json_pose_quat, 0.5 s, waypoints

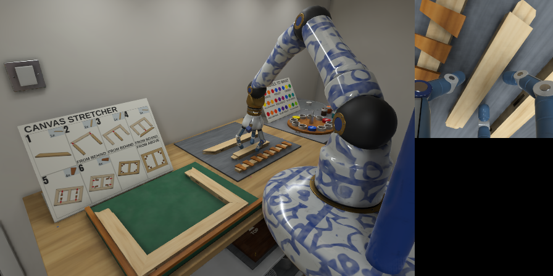R 527 -226 835, 6 1 -100, 100 -3 6, 61, tips 0 -38 147, 33 20 147, -33 19 147. Base. Camera -91 556 1325, 69 -59 -42, -66 -75 -2
{"arm": {"position": [0.527, -0.226, 0.835], "rotation": [0.019, 0.717, 0.697, 0.023], "gripper": 0.061, "thumb": [0.000, -0.038, 0.147], "index": [0.033, 0.020, 0.147], "middle": [-0.033, 0.019, 0.147]}, "base": [0.000, 0.000, 0.000]}

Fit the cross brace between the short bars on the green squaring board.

{"arm": {"position": [0.527, -0.227, 0.824], "rotation": [0.020, 0.717, 0.696, 0.024], "gripper": 0.060, "middle": [-0.032, 0.019, 0.146]}}
